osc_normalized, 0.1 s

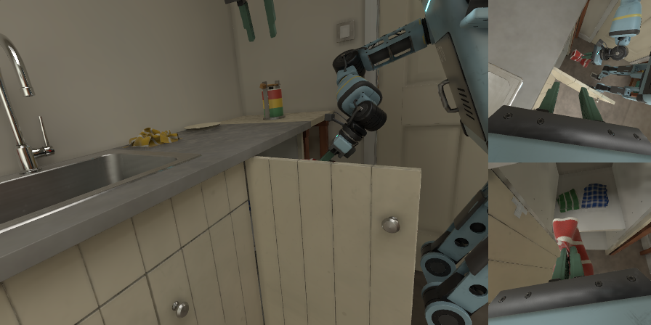R 412 16 806, 69 10 -71, 14 -99 0, 5. L 456 266 1185, 9 -46 -88, -98 -18 -1, 38. Base. Camera 188 819 1064, 52 -81 -26, -85 -51 -12

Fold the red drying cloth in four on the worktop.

[0.000, 0.000, 0.000, 0.000, 0.000, 0.000, 1.00, 0.000, 0.000, 0.000, 0.000, 0.000, 0.000, 0.30, 0.000, 0.000, 0.000]
